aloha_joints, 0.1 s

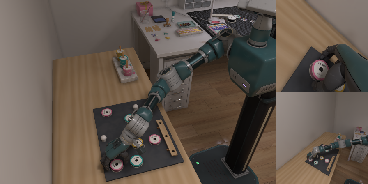R joints 68 -1 -69 48 30 -65 55, 724 85 25, 1 1 -100, 100 -4 1, 63, tips 15 8 124, 24 85 125, 6 86 125, -10 41 66, -21 39 59. Torso joints 656. Base. Camera 825 700 948, -25 -72 -64, -94 34 -3
[1.178, -0.018, -1.209, 0.841, 0.523, -1.139, 0.951, 0.65, 0.015, 0.008, 0.124, 0.024, 0.085, 0.125, 0.006, 0.086, 0.125, -0.010, 0.041, 0.066, -0.021, 0.039, 0.059, 0.656, 0.000, 0.000, 0.000]

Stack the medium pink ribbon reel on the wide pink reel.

[1.179, -0.019, -1.207, 0.838, 0.523, -1.137, 0.949, 0.64, 0.015, 0.010, 0.124, 0.024, 0.083, 0.125, 0.006, 0.083, 0.125, -0.010, 0.041, 0.065, -0.021, 0.039, 0.059, 0.656, 0.000, 0.000, 0.000]
